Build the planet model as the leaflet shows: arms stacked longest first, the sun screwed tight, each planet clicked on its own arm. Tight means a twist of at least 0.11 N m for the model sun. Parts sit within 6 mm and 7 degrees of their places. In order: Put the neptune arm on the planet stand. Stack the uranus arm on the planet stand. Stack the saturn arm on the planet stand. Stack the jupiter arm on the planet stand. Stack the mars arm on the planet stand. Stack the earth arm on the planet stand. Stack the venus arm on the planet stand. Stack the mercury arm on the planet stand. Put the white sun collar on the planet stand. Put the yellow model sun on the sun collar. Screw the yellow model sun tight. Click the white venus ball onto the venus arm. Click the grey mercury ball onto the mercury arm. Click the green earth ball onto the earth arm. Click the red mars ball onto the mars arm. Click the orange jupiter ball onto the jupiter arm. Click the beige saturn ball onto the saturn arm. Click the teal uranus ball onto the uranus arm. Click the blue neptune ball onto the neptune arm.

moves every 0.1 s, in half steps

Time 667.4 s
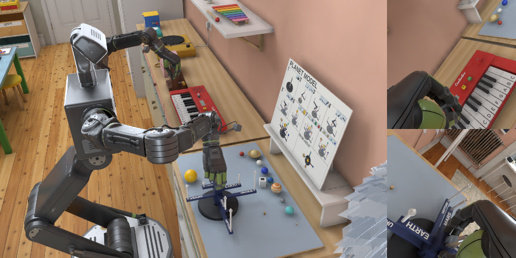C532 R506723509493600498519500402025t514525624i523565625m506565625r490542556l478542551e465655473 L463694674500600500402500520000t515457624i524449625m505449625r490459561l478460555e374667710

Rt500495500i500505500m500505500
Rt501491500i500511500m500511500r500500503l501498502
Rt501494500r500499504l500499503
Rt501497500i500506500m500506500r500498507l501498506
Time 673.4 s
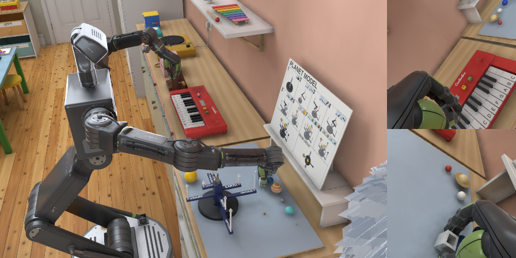C532 R552745534500600501507499600027t515525624i523567626m506568626r490540566l479539559e482682498 L463694674500600500402500520000t515457624i524449625m505449625r490459561l478460555e374667710

Rt500504500i500494500m500494500
Rt500504500i500494500m500494500
Rt499500500i500499500m500494500
Rt500509498i499495498m500496498r500500499l500500499
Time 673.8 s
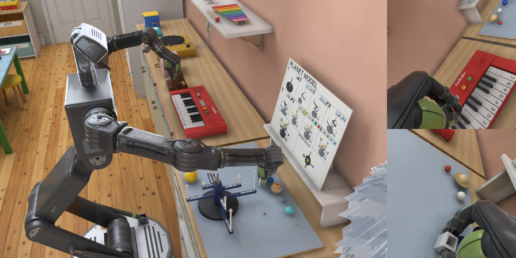C532 R552745534500600501508499600022t515526625i524563626m507562626r490540566l479539559e481682497 L463694674500600500402500520000t515457624i524449625m505449625r490459561l478460555e374667710

Rt501518494i499492497m499494496r500500497l500500497
R498496498t503526491i499489496m499491495
R498488498t503524492r500500497l501501497
R498478498i498488496m500489495r500500497l501501498
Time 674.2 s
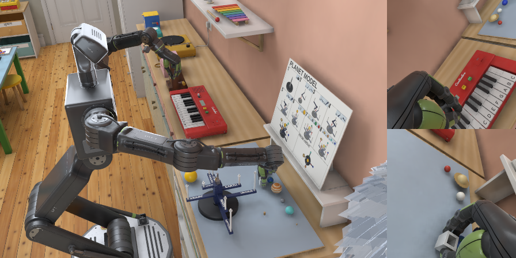C532 R552743534500600501508499600019t515529624i524562625m506563625r490540563l479540556e481682497 L463694674500600500402500520000t515457624i524449625m505449625r490459561l478460555e374667710

R498474500r500500497l501501498
R496476499r500500497l500500498
R496486499
Rm499489496r500500497l500500498
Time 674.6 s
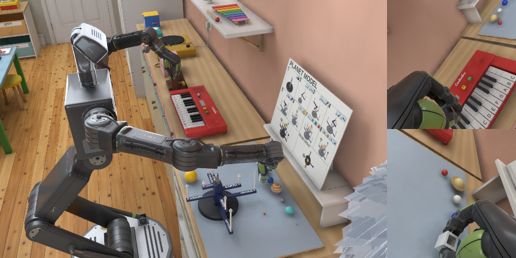C532 R551740534500600501508499600019t515529624i524562625m507563625r491540560l479540554e481680496 L463694674500600500402500520000t515457624i524449625m505449625r490459561l478460555e374667710

hold
hold
Rr499501499l500501498
R498492500e503490503
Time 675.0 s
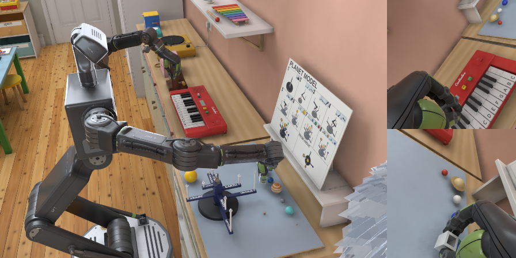C532 R551740534500600501508499600019t515529624i524562625m507563625r490540557l479541552e481680496 L463694674500600500402500520000t515457624i524449625m505449625r490459561l478460555e374667710

R498464500
R498432500r500501499
R493404494500494500500
R484386490500490500500
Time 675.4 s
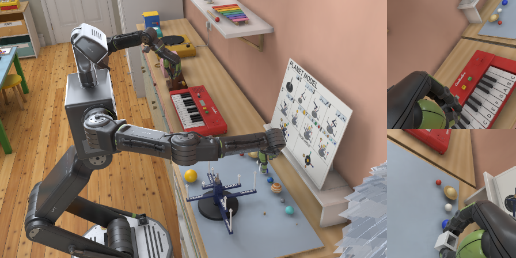C532 R551724533500600501505499600019t515529624i524562625m507563625r490541557l478541551e481673494 L463694674500600500402500520000t515457624i524449625m505449625r490459561l478460555e374667710

R467384483500488500500r500502499e484444470
R445396470500486500500e467446446
R419420456502486500500e450464420
R401446446502486500500e434482406
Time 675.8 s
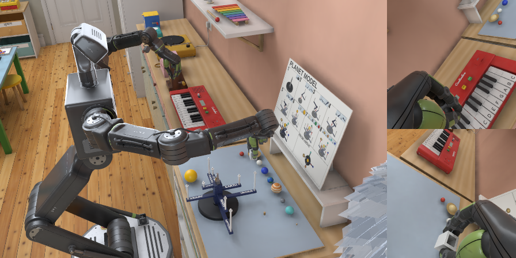C532 R540705528501600501496499600019t515529624i524562625m507563625r490543556l478541551e474662482 L463694674500600500402500520000t515457624i524449625m505449625r490459561l478460555e374667710

R392472440502484500500e426498408
R390492439502484502500e418512415
R397500445500488502500e423516428
R410502454500490502500e432514444
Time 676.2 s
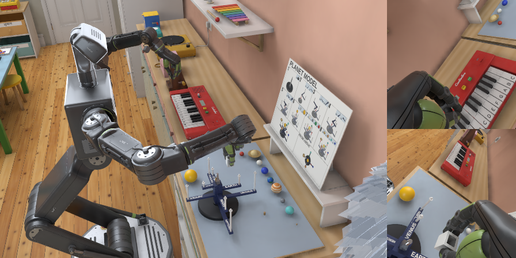C532 R516702514501600501485499599019t515529624i524562625m507563625r490543556l478541551e457664463 L463694674500600500402500520000t515457624i524449625m505449625r490459561l478460555e374667710

R426508464502490502500e445512460
R447512472502492502500e455516470
R472508486e475510484
R491504496
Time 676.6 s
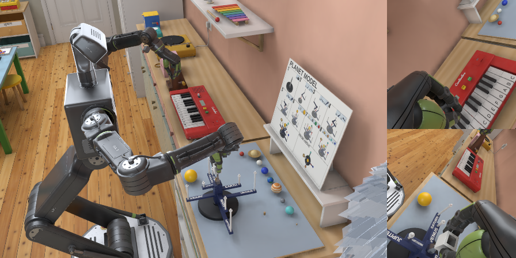C532 R506704509500600502481498598019t515529624i524562625m507563625r490543556l478541551e448666456 L463694674500600500402500520000t515457624i524449625m505449625r490459561l478460555e374667710

hold
hold
hold
hold
R498504500
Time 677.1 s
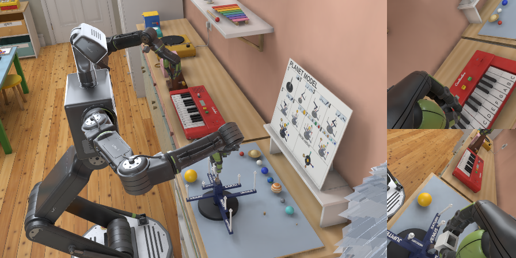C532 R506704509500600502480498598019t515529624i524562625m507563625r490543556l478541551e448666456 L463694674500600500402500520000t515457624i524449625m505449625r490459561l478460555e374667710

R498510500500498498500
R500522500
R500530500
R498532500
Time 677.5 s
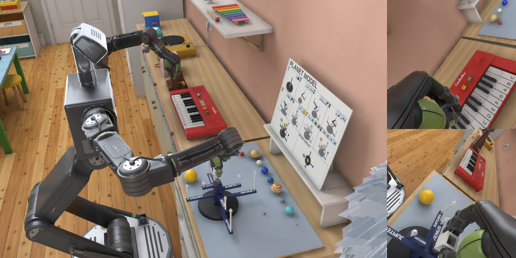C532 R506709509501600502480498598019t515529624i524562625m507563625r490543556l478541551e447667456 L463694674500600500402500520000t515457624i524449625m505449625r490459561l478460555e374667710

R498528500
R500524500
R498520500
R498518500
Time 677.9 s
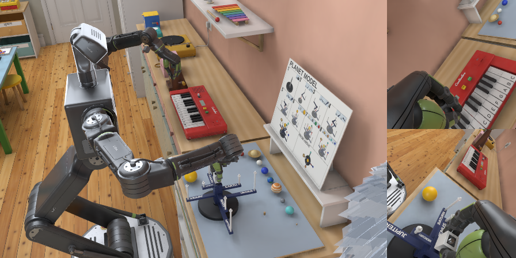C532 R506715509501600502480498598019t515529624i524562625m507563625r490543556l478541551e447669456 L463694674500600500402500520000t515457624i524449625m505449625r490459561l478460555e374667710

R498518500
R500514500
R500510500
hold
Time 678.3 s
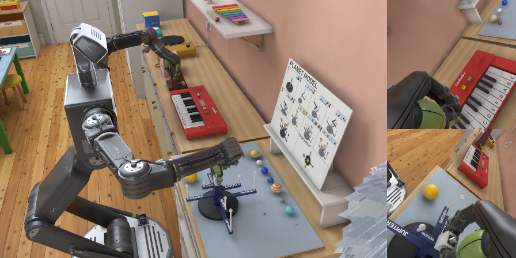C532 R506717509501600502480498598018t515529624i524562625m507563625r490543556l478541551e447669456 L463694674500600500402500520000t515457624i524449625m505449625r490459561l478460555e374667710

hold
Rt502512497i499494498m499494498
Rt501500500i500499500m500499500
Rt500498500i500502500m500502500
Rt500496500i500504500m500504500
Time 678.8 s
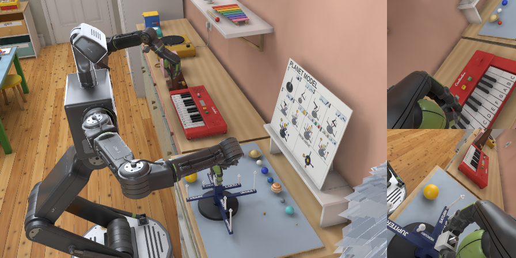C532 R506717509501600502480498598021t515527624i524563626m507563626r490543556l478541551e447669456 L463694674500600500402500520000t515457624i524449625m505449625r490459561l478460555e374667710

Rt500491500i500512500m500512500r500499502l500499501
Rt500478499i500524499m500523499r500497503l500498505
R498498500t500481500i500521500m500521500r500498506
Rt500488500i500513500m500513500r500499504
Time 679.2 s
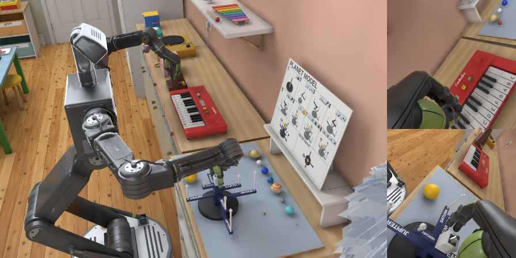C532 R506718509501600502480498598060t515509624i524584625m507584625r490540559l478539555e447670456 L463694674500600500402500520000t515457624i524449625m505449625r490459561l478460555e374667710

hold
Rr500500502l501500502
hold
Rr500500502
R498480500r500500502l500500502
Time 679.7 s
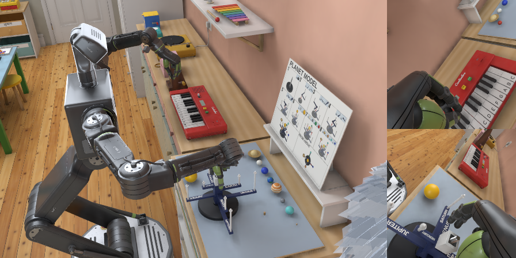C532 R506718509501600502480498598067t515506624i524588626m507588626r490541563l479539557e447670456 L463694674500600500402500520000t515457624i524449625m505449625r490459561l478460555e374667710

R498446502498500500500r500500502
R487422522490500498500r500500502l500500502
R466418554480500496500r500500502e510472508
R447436587473500494500e517464514
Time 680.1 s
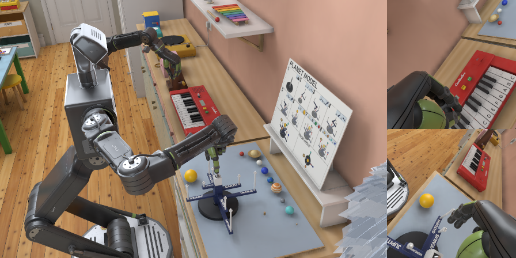C532 R502702516503600493480508598067t515506624i524588626m507588626r490540566l479539560e448666457 L463694674500600500402500520000t515457624i524449625m505449625r490459561l478460555e374667710

R432468608468500495500
R428496615468500495500
R427510619470500496500
R435538603472500496500e565466561
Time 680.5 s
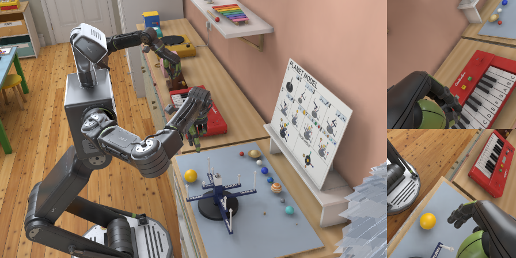C532 R486702540507595469480532593067t515506624i524588626m507588626r490541566l479539560e458659465 L463694674500600500402500520000t515457624i524449625m505449625r490459561l478460555e374667710

R451578575472500496500e562478565
R472604543478500495500e550502552
R488610518488500497500
R496598501
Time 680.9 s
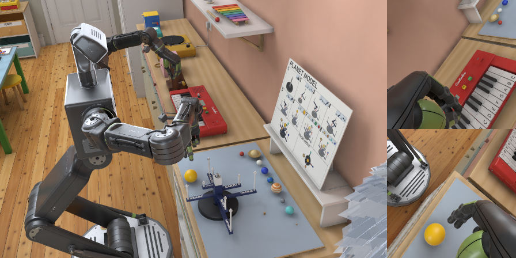C532 R481724548509589456481545587067t515506624i524588626m507588626r490541566l479539560e469658476 L463694674500600500402500520000t515457624i524449625m505449625r490459561l478460555e374667710

R499580496
R499552496
R498522498
R498504500
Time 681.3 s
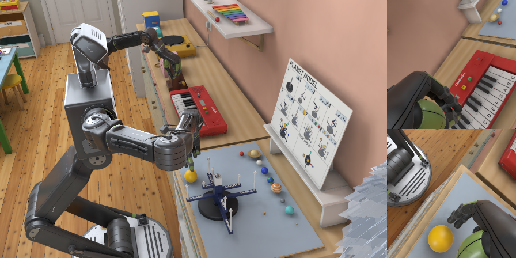C532 R481733548509589456481545587067t515506624i524588626m507588626r490541566l479539560e470664477 L463694674500600500402500520000t515457624i524449625m505449625r490459561l478460555e374667710

hold
hold
R500504498
R500512498
R500524498
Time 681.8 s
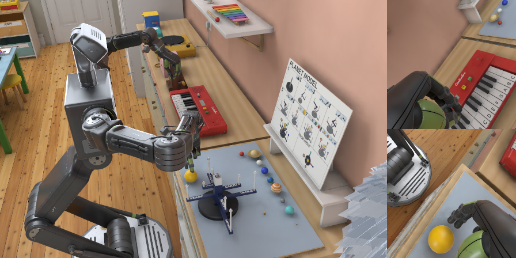C532 R481735548509589456481545587067t515506624i524588626m507588626r490541566l479539560e470664477 L463694674500600500402500520000t515457624i524449625m505449625r490459561l478460555e374667710

R500530500
R500530500e505506505
R498526498
R498516498
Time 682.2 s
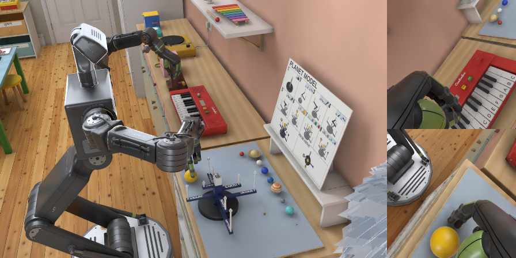C532 R481742548509589456481545587067t515506624i524588626m507588626r490541566l479539560e471666478 L463694674500600500402500520000t515457624i524449625m505449625r490459561l478460555e374667710

R498508500
hold
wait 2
Rt500505500i500496500m500495500
R498498498500498500500
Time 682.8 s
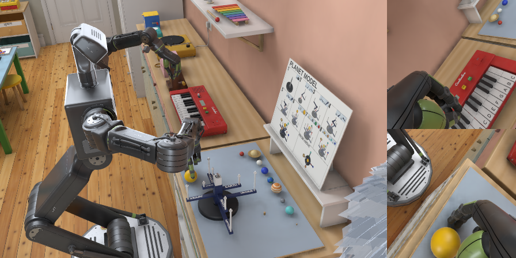C532 R481743548509589456481545587066t515507624i524587626m507587626r490541566l479539560e472667478 L463694674500600500402500520000t515457624i524449625m505449625r490459561l478460555e374667710

Ri500496500m500495500
R498498498500502500500t500504500i500496500m500495500
Rt500504500i500496500m500495500
Rt500504500i500495500m500494500
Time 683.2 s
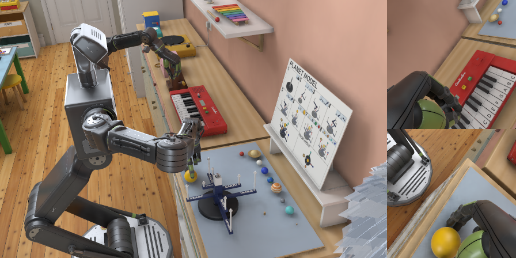C532 R481742548509589456481545587054t515512624i524582626m507580626r490541566l479539560e471667478 L463694674500600500402500520000t515457624i524449625m505449625r490459561l478460555e374667710

Rt500504500i500495500m500494500
Rt499504500i500495500m500494500
Rt499499500i500495500m500499500
Ri500494500m500500499
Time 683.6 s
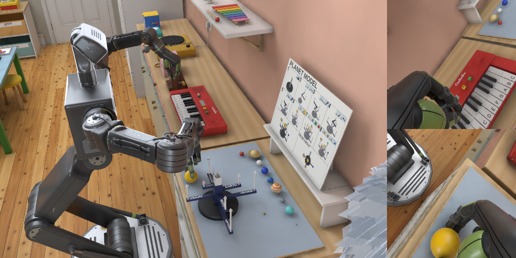C532 R481742548509589456481545587047t515514625i524576626m507576626r490541566l479539560e471667478 L463694674500600500402500520000t515457624i524449625m505449625r490459561l478460555e374667710

R500496500i500494500
R500494500t501506499i500499499m500496499
R498488500t501513499i499498499m500494499r500500498l500500498
R498482498t502518498i499495499m500492499r500500497l501500497
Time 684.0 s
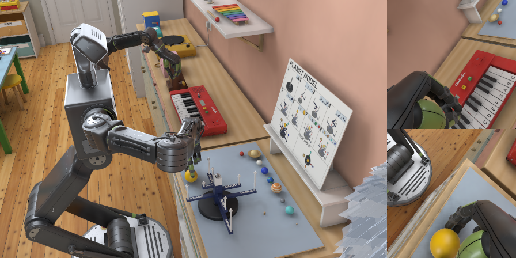C532 R481741548509589456481545587045t515514624i524575625m507574625r490541566l479539559e471667478 L463694674500600500402500520000t515457624i524449625m505449625r490459561l478460555e374667710

R498480498i499493499
R498482498t501515498i499491499m499491498r500500497l501501497
R498488498r500500497
Rl500500498
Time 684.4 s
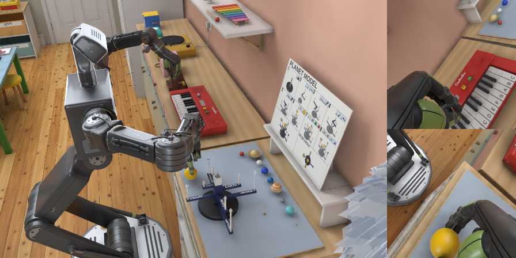C532 R481738548509589456481545587043t515516625i524574626m506574626r490540562l479540556e471665477 L463694674500600500402500520000t515457624i524449625m505449625r490459561l478460555e374667710

Rr500500497l500500498
R500498500
R500492500r500500497l500501498
R498466500
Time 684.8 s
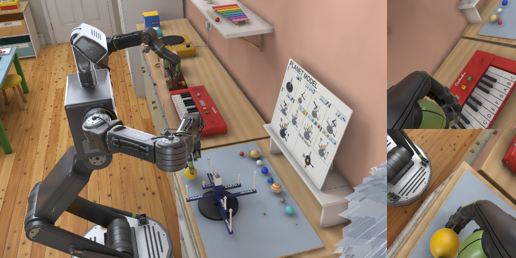C532 R481738548509589456481545587043t515516625i524574626m506574626r491540559l479540553e471665477 L463694674500600500402500520000t515457624i524449625m505449625r490459561l478460555e374667710

R498434498500496500500
R499410496500480500500t500515497r499501498l500501498
R497402493500462500500e489458496
R498406489500446500500
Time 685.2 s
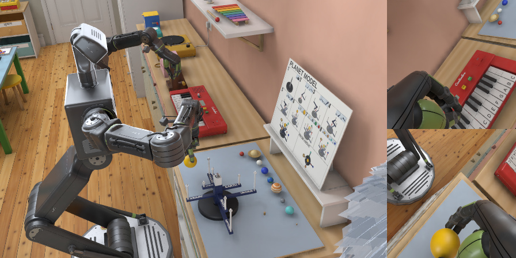C532 R481720547516590459468544584043t515516624i524574626m506574626r490541557l478541551e469658476 L463694674500600500402500520000t515457624i524449625m505449625r490459561l478460555e374667710

R502414482500436500500r500502499
R510424472500432500500
R517430461498430500500
R524442446498430500500
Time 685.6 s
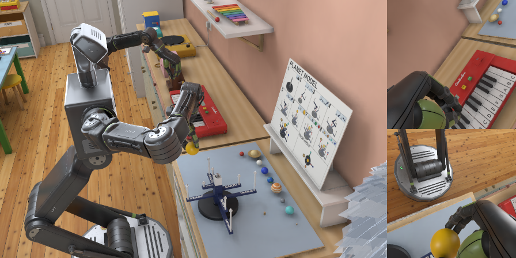C532 R484704542534589471433545559043t515516624i524574626m506574626r490543556l478542551e466654474 L463694674500600500402500520000t515457624i524449625m505449625r490459561l478460555e374667710

R530456437500430500500e476498476
R536472430500430500500
R538484426498432500500
R539496423498432500500
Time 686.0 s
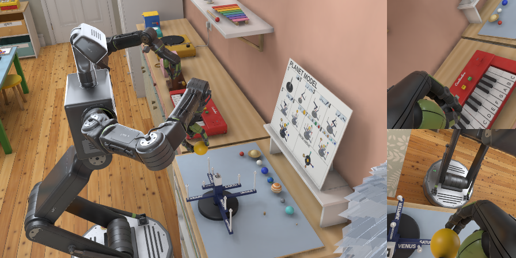C532 R492697529544589493413545518043t515516624i524574626m506574626r490543556l478542551e461656468 L463694674500600500402500520000t515457624i524449625m505449625r490459561l478460555e374667710

R541502423498430500500
R541506423498430500500
R541510425498432500500e476512478
R533520440498442498500
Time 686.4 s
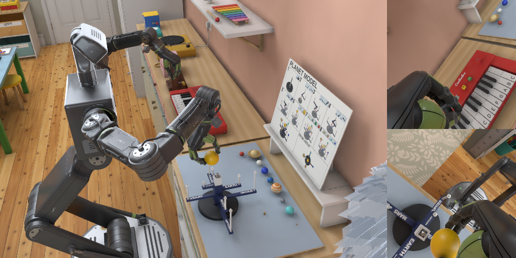C532 R501698514542589516415545472043t515516624i524574626m506574626r490543556l478542551e455660462 L463694674500600500402500520000t515457624i524449625m505449625r490459561l478460555e374667710

R523528458498456498500
R513522478498476500500
R504508493498492500500
R500500500
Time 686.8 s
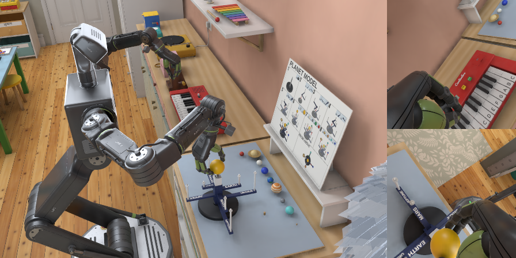C532 R504702508539589524423546455043t515516624i524574626m506574626r490543556l478542551e453662461 L463694674500600500402500520000t515457624i524449625m505449625r490459561l478460555e374667710

hold
hold
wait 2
R500498502
hold
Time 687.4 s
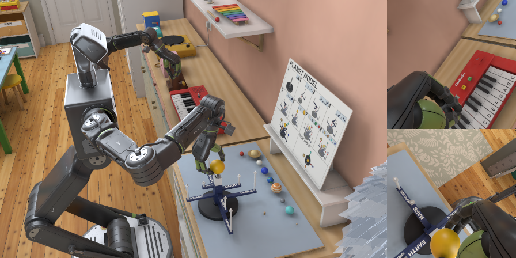C532 R505702508539589524423546455043t515516624i524574626m506574626r490543556l478542551e453662461 L463694674500600500402500520000t515457624i524449625m505449625r490459561l478460555e374667710

hold
hold
R498502498t500515498m501491497
R498506498
R498510498
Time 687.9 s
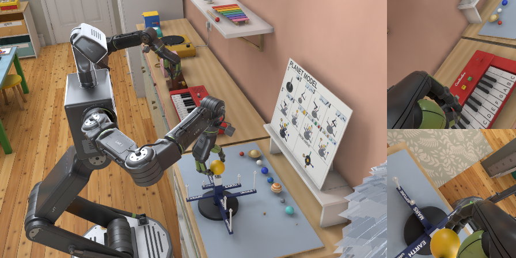C532 R505703508539589524423546455043t514515624i524574626m507573625r490543556l478542551e453662461 L463694674500600500402500520000t515457624i524449625m505449625r490459561l478460555e374667710

R498510500
R498510500
R498510500502498500500
Rt502517498i499495499m499494498
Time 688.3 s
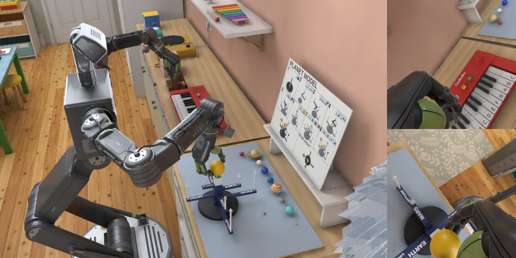C532 R504704508540588524424547455044t514513624i524572625m507572624r490543556l478542551e453663460 L463694674500600500402500520000t515457624i524449625m505449625r490459561l478460555e374667710

hold
hold
R500504500
R500498500
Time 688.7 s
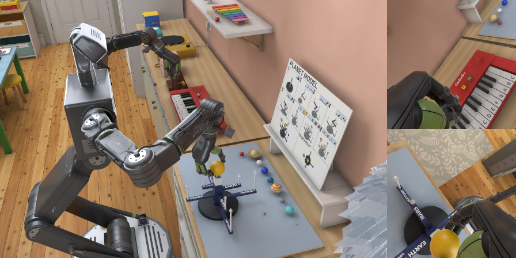C532 R504704508540588525424547455044t515513624i523572625m506572624r490543556l478542551e453663460 L463694674500600500402500520000t515457624i524449625m505449625r490459561l478460555e374667710

R500494500
R498492502
hold
R498496500
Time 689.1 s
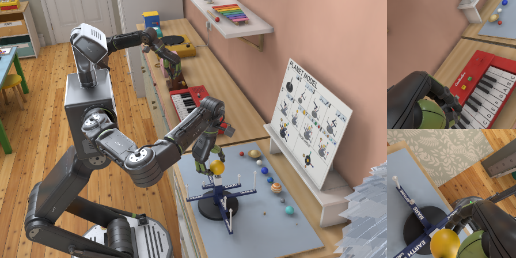C532 R504703508539589525424546455043t515515624i523573625m506573624r490543556l478542551e453663460 L463694674500600500402500520000t515457624i524449625m505449625r490459561l478460555e374667710

hold
hold
R500502500
R498504500
R498506500
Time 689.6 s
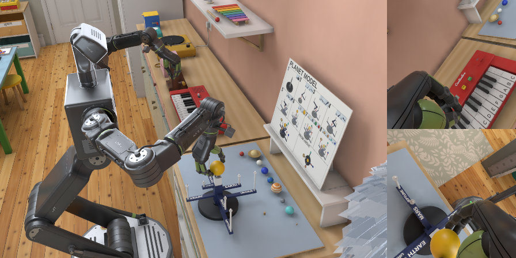C532 R504704508539589525424546455043t515515624i523573625m506573624r490543556l478542551e453663460 L463694674500600500402500520000t515457624i524449625m505449625r490459561l478460555e374667710

R498506500
R498506500
R498504500
hold
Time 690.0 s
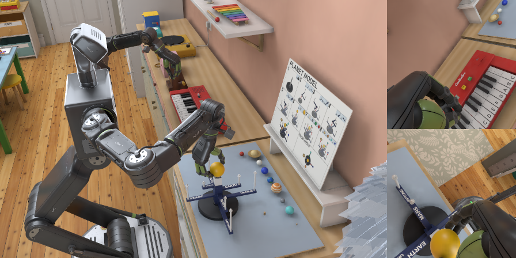C532 R504706508539589525424546455043t515515624i523573625m506573624r490543556l478542551e453664460 L463694674500600500402500520000t515457624i524449625m505449625r490459561l478460555e374667710

hold
hold
R500502498
R500504498500502500500t500515498m500494499
R498504500500506500500t500514498i500495499
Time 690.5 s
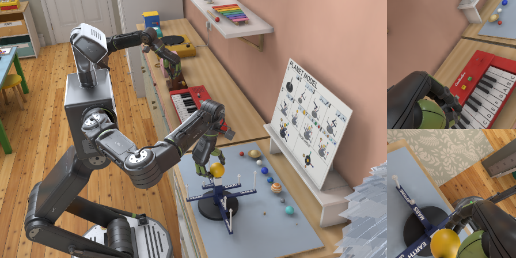C532 R504706508539589525424546455044t515515624i523574626m506573624r490543556l478542551e453664460 L463694674500600500402500520000t515457624i524449625m505449625r490459561l478460555e374667710

R498504502500514500500
R497504505500536500500
R498504508500560502500
R499502512500588502500e510492508
